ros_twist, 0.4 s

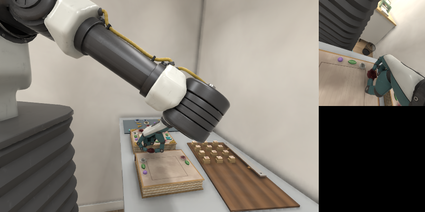R 296 -348 60, 0 0 -100, 3 100 0, 17, tips 17 25 107, 17 68 108, 7 45 63, -10 42 56, -22 42 51. Base. Camera -314 -436 398, 97 10 -23, 12 -99 5

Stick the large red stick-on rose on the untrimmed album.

twist: {linear: {x: 0.003, y: 0.000, z: -0.051}, angular: {x: 0.01, y: -0.02, z: -0.02}}
gripper: {position: 0.002}
thumb: {thumb_x: 0.000, thumb_y: 0.000, thumb_z: 0.000}
index: {index_x: 0.000, index_y: 0.000, index_z: 0.000}
middle: {middle_x: 0.000, middle_y: 0.000, middle_z: 0.000}
ring: {ring_x: 0.000, ring_y: 0.000, ring_z: 0.000}
little: {little_x: 0.000, little_y: 0.000, little_z: 0.000}
cmd_vel: {linear: {x: 0.000, y: 0.000}, angular: {z: 0.000}}
